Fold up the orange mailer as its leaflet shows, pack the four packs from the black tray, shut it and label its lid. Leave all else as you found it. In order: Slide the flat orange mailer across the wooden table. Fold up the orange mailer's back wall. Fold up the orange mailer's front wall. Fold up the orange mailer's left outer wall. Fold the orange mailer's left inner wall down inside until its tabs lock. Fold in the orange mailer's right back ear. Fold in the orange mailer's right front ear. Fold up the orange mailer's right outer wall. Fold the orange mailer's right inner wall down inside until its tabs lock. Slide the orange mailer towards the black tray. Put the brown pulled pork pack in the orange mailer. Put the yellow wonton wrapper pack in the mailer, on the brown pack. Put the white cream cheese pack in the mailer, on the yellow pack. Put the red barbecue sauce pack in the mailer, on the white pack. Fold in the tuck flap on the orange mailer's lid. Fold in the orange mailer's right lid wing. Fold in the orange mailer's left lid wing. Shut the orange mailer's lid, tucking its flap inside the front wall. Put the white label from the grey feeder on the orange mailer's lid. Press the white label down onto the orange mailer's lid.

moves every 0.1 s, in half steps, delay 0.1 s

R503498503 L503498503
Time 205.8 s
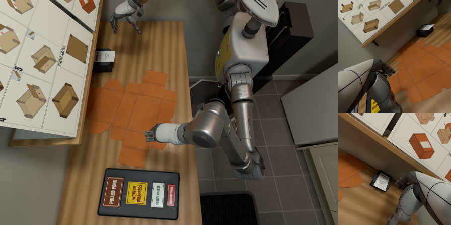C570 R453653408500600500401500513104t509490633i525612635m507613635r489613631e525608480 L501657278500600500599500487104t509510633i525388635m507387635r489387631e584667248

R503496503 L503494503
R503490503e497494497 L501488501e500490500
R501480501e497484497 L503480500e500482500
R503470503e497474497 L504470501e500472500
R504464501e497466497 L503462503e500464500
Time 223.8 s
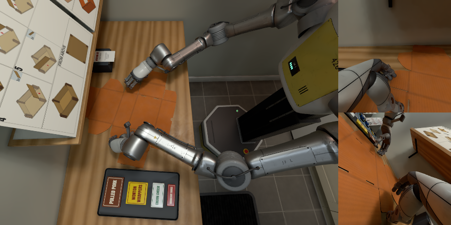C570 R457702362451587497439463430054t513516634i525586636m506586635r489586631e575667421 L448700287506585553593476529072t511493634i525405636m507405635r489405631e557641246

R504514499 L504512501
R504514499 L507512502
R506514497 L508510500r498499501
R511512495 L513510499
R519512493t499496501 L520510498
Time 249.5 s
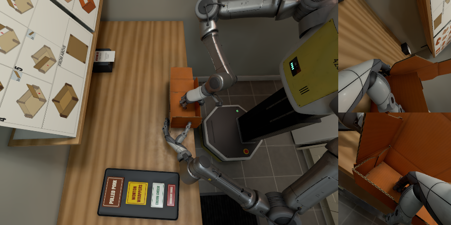C570 R539703328515599499401515499068t512511634i524593635m506596634r489591631e550632417 L515684299529503596587457475100t510505634i525389635m506389635r488385630e605667209

R510526504503500486500t500504500i501499501m500497501r500499500 L503498503499498499500r500507502
R508524506502500476500t500507500i501497501m500496501 L504498510487488501500
R506522506501500469500t500506500 L507500519479478504500r500507501
R508522506501500469500t500507499i501495500m500493500r500496500 L511500523476472509500r500506501
R511524503502500473500t500506499i501494500r500495500 L515504524477472517500
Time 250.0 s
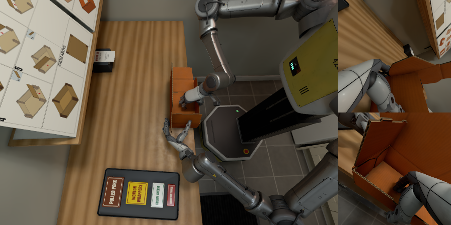C570 R538702328523597499403523499061t513516634i524592635m506595634r489590631e549630418 L516684301519514597589457488100t509505634i525389635m506389635r489389631e608665205

R513524504t500504500m500494501r500495500 L518512524478478524500r499504501
Rt500503500e497498494 L518522522481482527500
R517526503502498490500t499500500r500499500 L515526513485484525500r499503501
R520528503503498497500t499497500i500497501m500501500r500503500 L511526506490484521500r499502501
R523532503504498513500t499493501i501498501m500502500r500505500 L504522496490472510500r499501500
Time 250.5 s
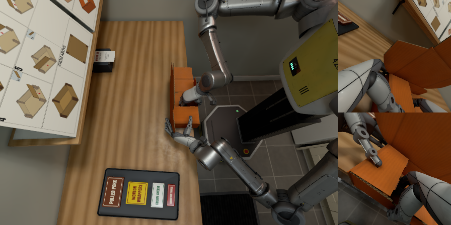C570 R538702328526596498404526499054t513519633i524591634m506587635r489585631e549629417 L518688304498531595596475510101t509505634i525388635m506389635r489391632e620677213

R525534503504500530500i501497501m500501500r500503500 L496514487493460498500t500498501m500502500r499502500
R528536503503500538500t499496500i501499501m500503500r500503500 L495512483495456491500r499501500
R525536503503502538500i500498501m500503501e515554475 L493512487497460489500t501494502i500501500m500501500r500499500
R518530502502502528500i500496501m500502501e510538476 L496510493500468489500t501494501i500504500m500503500r501497499
R513524502503500514500m500501502 L499508499500476489500t501493501i500504500m500505500
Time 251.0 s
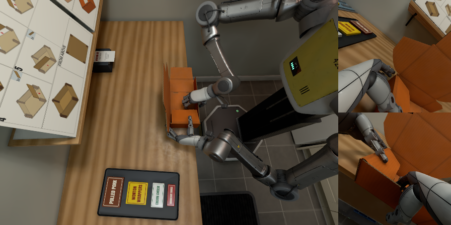C570 R541706328490600499400490500064t512512634i525594635m507591634r489590631e552640413 L516690300472537589587470540103t509509633i525390636m506391635r488391632e631692234

Ri499494500m500500502 L503506500500482489500t501493501i500505500
Ri499493500m499499502 L507506502500484486500t500494501i500502500m500501500r500501500
R506516503502500493500 L510504502499484484500t500489502i500504501m500502500
Ri499492500m500499503 L511504503498486483500t500486502i500505501m500503500r500502500
R506516503 L511504503498488483500t500483501i500508501m500504500r500503501
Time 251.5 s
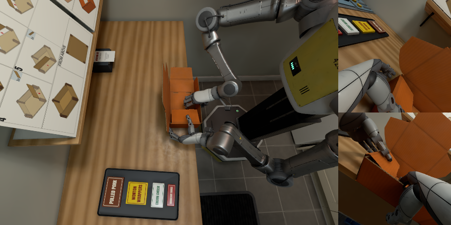C570 R541706328484599500401484500064t512512634i525593636m506591634r489590631e552641412 L517691300463541584574459553089t510502634i525397636m506396635r489391631e632695243

Ri500492500m500498503 L510504502498488483500t500489501i500504500m500502500
L510504502499490484500t499489500i500503500m500501500r500502500
L510504502499490484500t499495500i500499500r500500499
L510504502499492484500t499494500i500501500r500501500
L510502502497494486500t498498500i500499500r500502500
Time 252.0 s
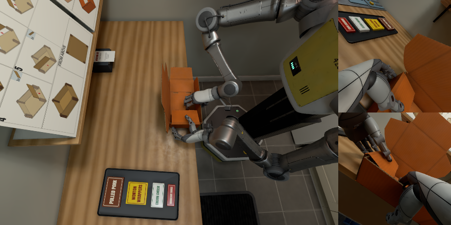C570 R541706328484599500401484500061t512512634i525588636m507591635r489590631e552641411 L520692300462547580562449560074t512491635i525403637m506399635r489394631e630696249

Ri500496499 L508502500497494489500t498496500i500501500
R506514503i500497499 L508502500499496490500t498499500i500499500
R510492502 L506502500499498493500t498496500i500501500r500502500
R511464500500500494500t500502500i500499500m500497501r500498500 L506502500497500494500t498495500i500502500m500501500
R506434497496500499500t500503500m500498498e487468504 Lt499491499i500506500m500505500r500502500
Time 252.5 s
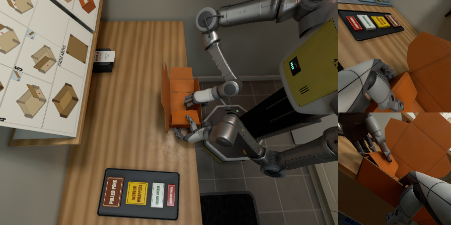C570 R542705329485599500401485500059t512512634i525585635m507590637r489590631e552640412 L522693300463551578555444562073t512490635i525403637m506399635r489397631e628696250

R504416496493500498500t500502500i500501500m500497498e484458510 L503500500500500500500t499491499m500505500r500502500
R500414497487500496500t500502500i500500501m500497499r500498500e490456521 Lt499490499i500505500m500505500r500502500
R494424497483500494500t500506500i500497500m500496500e495460532 L501500499t500489498i500506499m500506499r500502500
R496452499487500496500t500501500i500499500m499500500 Lt500488498i500507499m500507499r500502500
Ri500502500m500501500 Lt500487498i500510499m500508500r500502500
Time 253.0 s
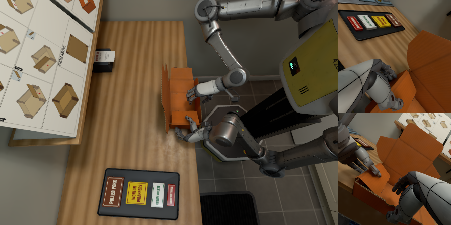C570 R541685327488599490401488501051t513518634i525584635m507585635r489587631e549631417 L522692300463551578554444562059t513483634i525410636m506407635r489400631e628696251

Rm500501500 Lt500488498i499511499m500507500r500502500
Lt500492499i500509499m500505500
Lt499495499i500505499
Lt499498500i500502500m500501500
R501500501 Lt499499500i500501500
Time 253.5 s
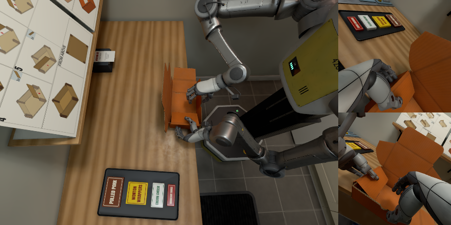C570 R541684327489599489401489502054t513516634i525586635m506586635r489587631e549630417 L522693300463551578554444563049t513481634i525416635m506415635r489402631e628696251

R501502501 Lt499500500i500500501
Lt499501500
Lt499501500m500499500
Lt499501500i500500499
Lt499500500
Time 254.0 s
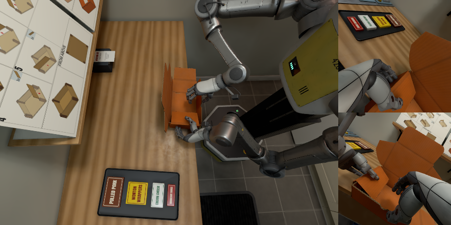C570 R541685327489599490401489502054t513516634i525586635m506586635r489587631e549631417 L522693300463551578554444563053t513483634i525415636m506414635r489402631e628696250

Lt499500500i500499500
Lt499500500
R489494494499506499500t501503500i500496500m500497500r500496500
R468488481496516496500i500498500m500499500
R455484474493522496500t500508500i500496500m500498500r500494500
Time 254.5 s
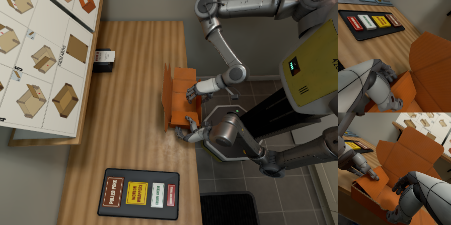C570 R539684326489599489401490505052t513517634i525584636m506585635r489585631e549631415 L522693300463551578554444563055t513485634i525413636m506414635r489402631e628696250

R454484472492522494500t501510499i500496499m500498499e491496473
R459486475490520493500t500509499i500495500m500497500r500496500e492496477
R465488478489516494500t500508499i500495500m500496500r500496500e496500484 Le496498493
R472494480487514493500t500498501i500499501m500499501e499504490
R478496483487512493500t500499501i500497500m500496500r500496500e501508496
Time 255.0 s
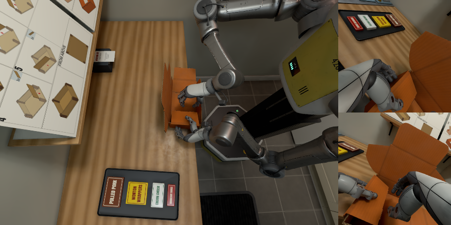C570 R528681319493598483403497523035t515528633i525578635m506581635r489578631e547631410 L522693300463551578554444563056t513486634i525413636m506414635r489402631e627696250

R483498486486508494500t500500501i500495500m500495500r500496500e504510501
R489498488485506493500m500495500
R495516491482504495500t500499500i500499500m500499500 Lt500499500
R499546496477502500500t500505499i500497499m500499500 Lt500501500
R500564494480502502500t500501500i500499500m500497500 L501500499504506496500t500497499i500502499r500503500
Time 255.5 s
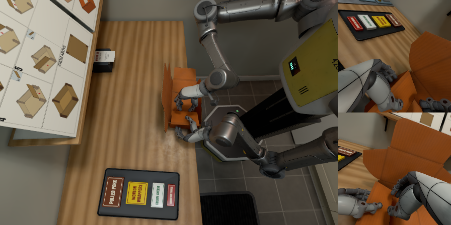C570 R525683315498595469404507529032t515527634i525574635m506576635r489574631e550637413 L522693300463551578554444562056t513486634i525413636m506414635r489402631e627696250

R502560490i500501500m500497500e520542503 L500498494514514492500t500491499i500505499m500502500r500507500
R500548483i500501500e510528487 L497496486523522486500t501485498i499508499m500504499r500509500
R499538479t500499500i500501500e506520483 L496494482531530484500t500492500i499505500m500502500r500510500
R496530476e502516479 L496492482534534481500t499497500i500504500m500503500r500510500
R495526474t500499500 L498492483534532481500t499497500i500505500m500503501r500511500
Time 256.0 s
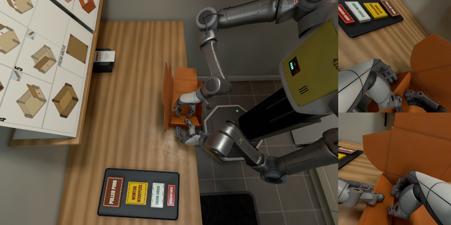C570 R524696311497593463405509529028t515528634i524572635m506573635r489574631e553644410 L522692298483538591556428541044t514477634i524417635m506416635r489414631e623692240

R496518479 L499490487527526485500t500494499m500505500
R499508487i501503501 L500492494519516490500t500492498i500507499
R502506484i502505502 L501494504510510496500t500495499i500506499r500502500
R502508470i502506502 L504496513t500498500i500504500
R501510463 L504498516t499501501i500503500r500501500
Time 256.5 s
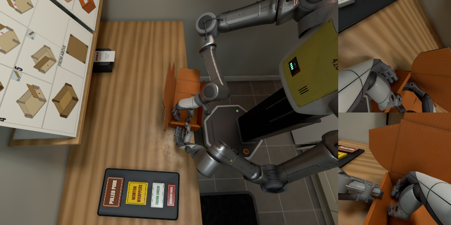C570 R523699307496593463405508530028t515528634i524570634m506573635r489574631e553646406 L522690295501523597553417518042t514475633i525419635m506416635r489423631e618689234

R501510460i503507502 L505498520i500503500m500504500
R502510465i503508503 L505500526t499502500i500503500r500501500
Ri503508503 L505500528504504499500t499502500i500501500m500504500r500493500
R503510480i504509503 L505502528t499504500i500501500r500495500
R505512485i505509503e499500496 L505506523m500505501r500494500
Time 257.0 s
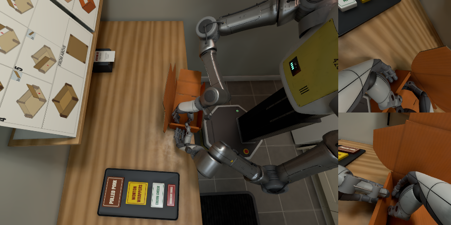C570 R522699304495593464405507531028t515528634i522571635m506573635r489574631e553647402 L522690294500525597553418521046t514478634i525417635m507414634r489420631e618689234

Ri505510503
Ri506510503 Li499501501m499506501r500499500
R500500500500500500500 L500500500500500500500
Ri507511502 Lm499506501
Ri507509501
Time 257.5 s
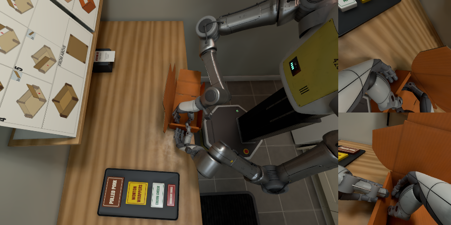C570 R522699304494593464405506532030t515528634i526576637m506573635r489574631e553647403 L521690293499526597554419522047t513481634i525418636m506417636r489417631e618689234

Ri504504500
Li500499500
Ri503501500 Lm500503500
Ri502500500
R503500489497496500500i500499500 L507498521504504499500
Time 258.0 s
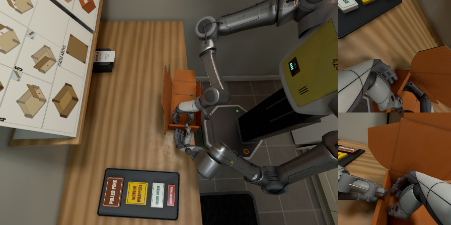C570 R522700304495593464405507531032t515528634i529578636m506573635r489574631e553647403 L521690293499525597554418522047t513481634i525418636m506418636r489417631e618689234

R505504476496492499500i499499500 L515496538506506497500
R505502476i499498500 L515496541506506497500i500501500
R505502479i500497500 L513498537506506497500m500505500
R505502485496496499500t500501500i502497500 L509502533i500504500m500507500
R504504487t500502500i502496500 L508506526i499505500
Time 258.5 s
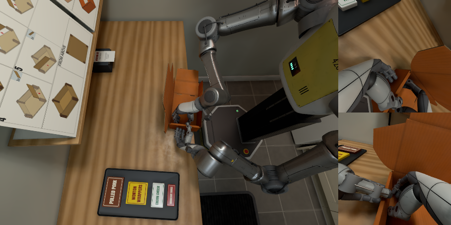C570 R522700303495593464405507529032t515527634i524577636m506573635r489574631e553647403 L522689294500525597553418521050t513481634i525414636m507414635r489417631e618689234

R504504490 L507510524i499506500m500508501
R506506492i503495499 L508514523m499508501
Rt500503500i503495499 L508520523i499505500
R504508490i503495499 L508528523
R504508490t501504499i502495499 L509532524i499500500m499501501
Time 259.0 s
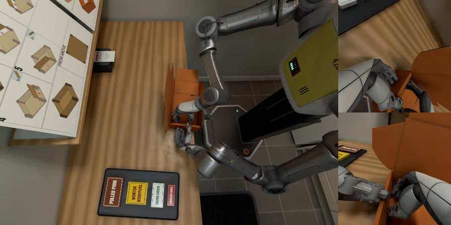C570 R522700304496593463405507529032t515526635i525575635m506573635r489574631e553647403 L522692294500524597554418520046t513484634i525422635m507423634r489417631e619689234

Ri502495500 L511532526t501495500i499497501m499497502
Ri502495500 L512528524t502490500i499495502m499494503
Rt500499500i502495500 Lt503484499i499493502m500492503
Ri502494500 Lt503481499i499491502m500491503
Lt504478499i499490502m500489503
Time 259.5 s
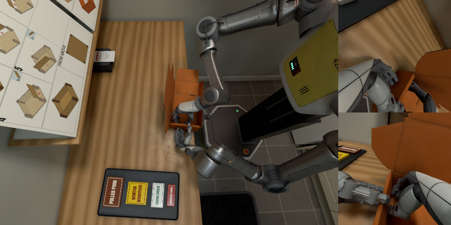C570 R522700304495593463405507530028t515530634i525575635m506573635r489574631e553648403 L522694294500523597553417520053t511494634i525424634m506425634r489417631e620690235

Rt500499500 L509520524t504476498i499489502m500489503
Ri502494499 Lt504474498i499489502m500489503
Lt505472497i499488502
R508502500499496496500 L508510523t505470497i499488502
R514494514499498496500e498492518 L508496523t506468496i499488502
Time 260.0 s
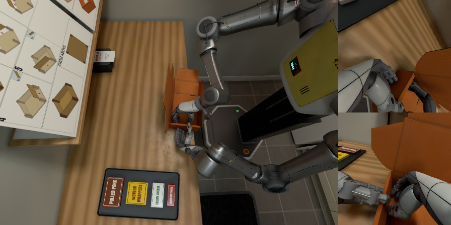C570 R522700304495593463405507530029t515528634i525574636m506573635r489574631e553648404 L522694294499523597552417520058t512492634i524421635m506415636r489417631e620690235

R514488520i501493498 L508486520503510500500t506468495i500489501
R512486519499500499500i500494498 L508478511t505470495i501502500m500501501
R510490507 L508482506504508501500i501507499m500506500
R506496494i499500500 L508488503t502492498i501508499m500508499
R503502477i499502501 L507492504t500499500i500507499m500510499
